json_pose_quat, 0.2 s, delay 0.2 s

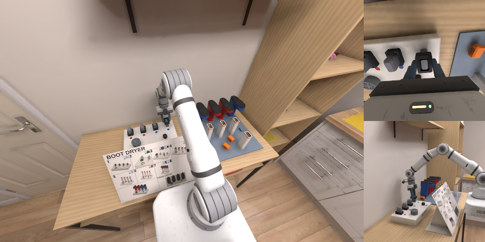R 650 52 110, -17 0 -99, 0 -100 0, 39. Base. Head -17 47. Camera 0 127 792, 65 -20 -73, -29 -96 0
{"arm": {"position": [0.650, 0.052, 0.110], "rotation": [0.001, 0.996, 0.000, -0.086], "gripper": 0.039}, "base": [0.000, 0.000, 0.000], "head": [-0.297, 0.821]}

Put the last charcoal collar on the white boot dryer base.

{"arm": {"position": [0.651, 0.052, 0.076], "gripper": 0.033}}
